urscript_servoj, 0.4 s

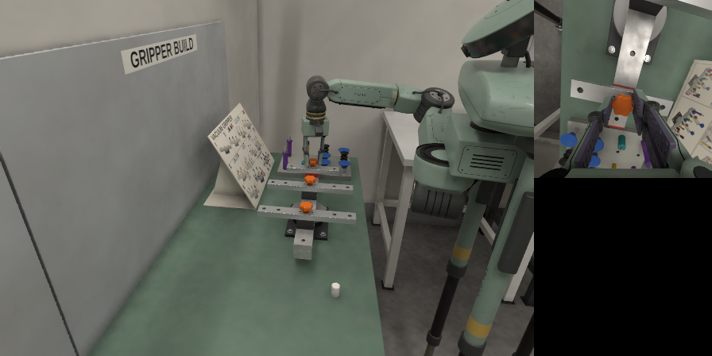R joints 93 109 -77 107 -68 96 -96, 592 -267 157, 0 0 -100, 92 39 0, 32. Torso joints 610. Base. Camera 355 824 644, 31 -84 -45, -94 -35 -1
servoj([1.6289, 1.8971, -1.3473, 1.8676, -1.1922, 1.6754, -1.6737])
rq_move(187)
set_torso([0.610])
set_base([0.000, 0.000, 0.0000])

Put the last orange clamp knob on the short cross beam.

servoj([1.6364, 1.9380, -1.3784, 1.8693, -1.1665, 1.6344, -0.7218])
rq_move(213)
set_base([0.000, 0.000, 0.0002])
